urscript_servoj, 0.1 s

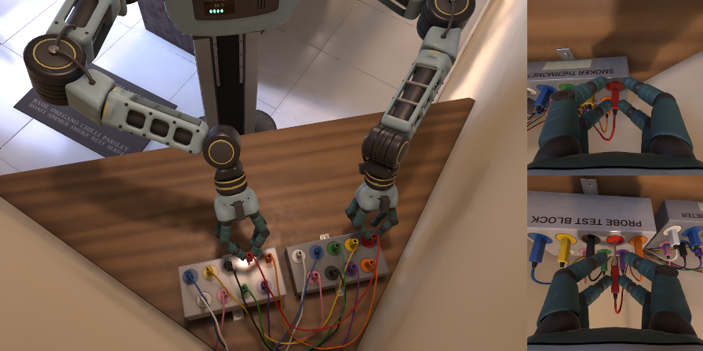R joints 96 30 -107 95 -130 58 168, 632 -81 137, 69 6 -72, -8 100 1, 21, tips 19 -18 131, 19 19 131, -19 11 130, -19 -11 129. L joints 93 41 -107 86 -108 55 139, 631 204 80, 47 -3 -88, 8 100 1, 21, tips 19 18 131, 19 -19 131, -19 -11 129, -19 11 129. Torso joints 742. Base. Camera 819 -126 906, -40 13 -91, 22 98 5
servoj([1.6809, 0.5161, -1.8716, 1.6532, -2.2745, 1.0085, 2.9325]) # right
rq_move(208) # right
set_thumb([0.019, -0.018, 0.131]) # right
set_index([0.019, 0.019, 0.131]) # right
set_middle([-0.019, 0.011, 0.130]) # right
set_ring([-0.019, -0.011, 0.129]) # right
servoj([1.6209, 0.7141, -1.8686, 1.4975, -1.8935, 0.9593, 2.4274]) # left
rq_move(207) # left
set_thumb([0.019, 0.018, 0.131]) # left
set_index([0.019, -0.019, 0.131]) # left
set_middle([-0.019, -0.011, 0.129]) # left
set_ring([-0.019, 0.011, 0.129]) # left
set_torso([0.742])
set_base([0.000, 0.000, 0.0000])

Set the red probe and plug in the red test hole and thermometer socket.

servoj([1.6681, 0.5129, -1.8753, 1.6474, -2.2886, 1.0020, 2.9397]) # right
rq_move(207) # right
set_middle([-0.019, -0.009, 0.119]) # right
set_ring([-0.019, 0.009, 0.119]) # right
servoj([1.6167, 0.7093, -1.8691, 1.4887, -1.8882, 0.9585, 2.4213]) # left
rq_move(206) # left
set_middle([-0.019, 0.009, 0.119]) # left
set_ring([-0.019, -0.009, 0.119]) # left
set_torso([0.739])
set_base([0.000, 0.000, -0.0003])
